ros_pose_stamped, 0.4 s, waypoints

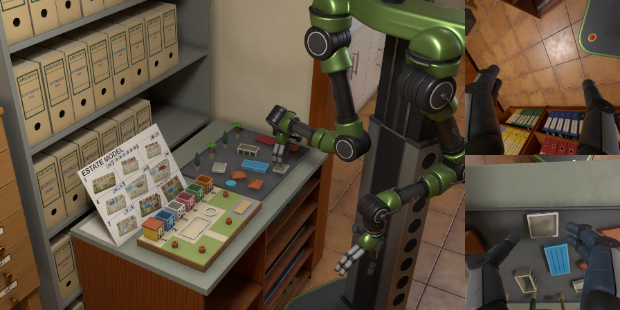R 75 -449 849, 0 0 -100, 84 55 0, 72, tips 0 -45 145, 12 44 147, -12 44 147. L 235 216 828, 43 0 -90, -90 1 -43, 126, tips 0 75 145, 12 -74 147, -12 -74 147. Base. Camera 1261 1211 2095, -42 -74 -52, -87 49 0
right_pose: {position: {x: 0.0750, y: -0.4494, z: 0.8485}, orientation: {x: -0.476, y: -0.880, z: -0.002, w: 0.001}}
right_gripper: {position: 0.0715}
right_thumb: {thumb_x: 0.0000, thumb_y: -0.0447, thumb_z: 0.1454}
right_index: {index_x: 0.0115, index_y: 0.0438, index_z: 0.1466}
right_middle: {middle_x: -0.0115, middle_y: 0.0440, middle_z: 0.1469}
left_pose: {position: {x: 0.2347, y: 0.2159, z: 0.8277}, orientation: {x: -0.688, y: 0.691, z: -0.156, w: 0.158}}
left_gripper: {position: 0.1261}
left_thumb: {thumb_x: 0.0000, thumb_y: 0.0752, thumb_z: 0.1454}
left_index: {index_x: 0.0115, index_y: -0.0741, index_z: 0.1465}
left_middle: {middle_x: -0.0115, middle_y: -0.0741, middle_z: 0.1465}
base: {forward: 0.0000, left: 0.0000, turn_left: 0.000}

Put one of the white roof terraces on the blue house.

right_pose: {position: {x: 0.0777, y: -0.4495, z: 0.8044}, orientation: {x: -0.476, y: -0.880, z: 0.000, w: 0.000}}
right_gripper: {position: 0.0726}
right_thumb: {thumb_x: 0.0000, thumb_y: -0.0454, thumb_z: 0.1454}
right_index: {index_x: 0.0115, index_y: 0.0444, index_z: 0.1465}
right_middle: {middle_x: -0.0115, middle_y: 0.0446, middle_z: 0.1469}
left_pose: {position: {x: 0.2347, y: 0.2161, z: 0.8276}, orientation: {x: -0.688, y: 0.691, z: -0.156, w: 0.159}}
base: {forward: 0.0001, left: 0.0000, turn_left: 0.000}
